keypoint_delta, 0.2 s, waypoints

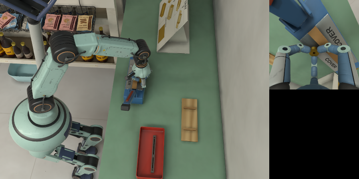R -9 1254 848, 0 100 -1, -19 1 98, 21, tips 0 -19 132, 17 8 131, -15 9 131. Base. Camera 1334, -3 84 54, 100 4 0

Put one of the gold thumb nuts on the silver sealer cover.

R500501500486500516517500485t500505497i490497495m507495495 B500500500
